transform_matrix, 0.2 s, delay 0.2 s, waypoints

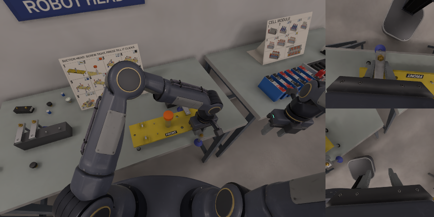R 325 -421 1068, 0 0 -100, -10 -100 0, 50. L 384 -164 951, 0 0 -100, -35 94 0, 25. Base. Head 1 54. Camera 46 0 1594, 59 2 -81, 3 -100 0
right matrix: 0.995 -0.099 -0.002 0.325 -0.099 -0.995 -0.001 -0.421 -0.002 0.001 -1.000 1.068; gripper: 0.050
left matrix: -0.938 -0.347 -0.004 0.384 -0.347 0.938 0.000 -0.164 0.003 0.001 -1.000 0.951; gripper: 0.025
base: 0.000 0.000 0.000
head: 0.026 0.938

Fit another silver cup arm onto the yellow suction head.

right matrix: 0.996 -0.093 -0.001 0.326 -0.093 -0.996 0.001 -0.422 -0.002 -0.001 -1.000 1.067
left matrix: -0.935 -0.356 -0.003 0.384 -0.356 0.935 -0.001 -0.163 0.003 0.000 -1.000 0.941; gripper: 0.000
